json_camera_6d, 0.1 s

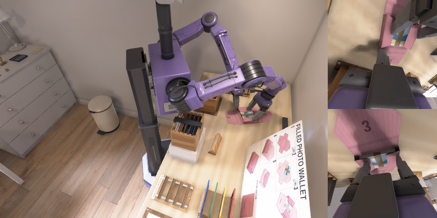R 510 23 1135, -33 72 61, 4 65 -76, 76. L 435 -28 1176, 21 85 48, 1 49 -87, 0. Base. Camera 1693, -9 -71 -70
{"right": {"position": [0.510, 0.023, 1.135], "rotation": [0.943, 0.228, 0.242, 0.037, 0.651, -0.758], "gripper": 0.076}, "left": {"position": [0.435, -0.028, 1.176], "rotation": [0.977, -0.188, -0.097, 0.008, 0.494, -0.869], "gripper": 0.000}, "base": [0.000, 0.000, 0.000]}

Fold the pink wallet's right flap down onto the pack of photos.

{"right": {"position": [0.511, 0.031, 1.140], "rotation": [0.943, 0.234, 0.237, 0.033, 0.642, -0.766], "gripper": 0.077}, "left": {"position": [0.385, -0.005, 1.168], "rotation": [0.989, -0.136, -0.060, 0.034, 0.596, -0.802], "gripper": 0.000}, "base": [0.000, 0.000, 0.000]}
